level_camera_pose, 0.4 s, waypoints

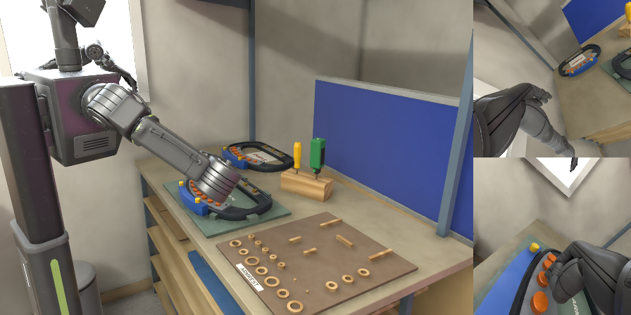R -160 549 1252, -19 94 28, -29 -33 90, 0, tips 18 37 68, 14 40 105, 5 37 62, -9 34 56, -19 33 51. L -476 242 1553, 1 100 0, -75 0 -66, 81, tips 13 10 103, 18 -89 104, 3 -90 105, -11 -90 102, -24 -88 86. Base. Camera 609, -1 33 94, 100 2 0
R460637563481594528471467590000t500500500i500500500m500500500r500500500l500500500 L381560638501600500425500434081t500500500i500500500m500500500r500500500l500500500 B500500500

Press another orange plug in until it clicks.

R457637572481594529471467590000t501501501r500500501
